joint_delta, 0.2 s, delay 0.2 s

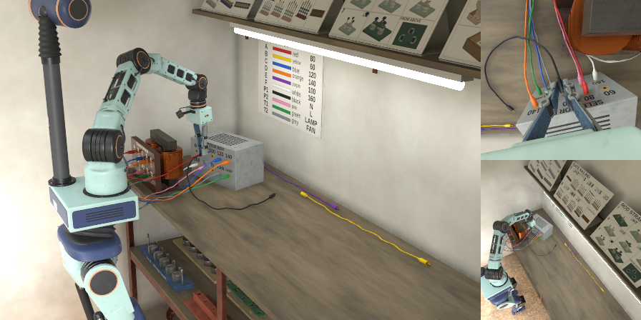R joints -54 50 -28 71 22 61 11, 534 379 155, 8 1 -100, -24 97 -1, 13. Torso joints 424. Base. Camera -510 -1988 966, 43 84 -31, 89 -46 -1

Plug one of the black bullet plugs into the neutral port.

R527570527450511489490488 B500500500
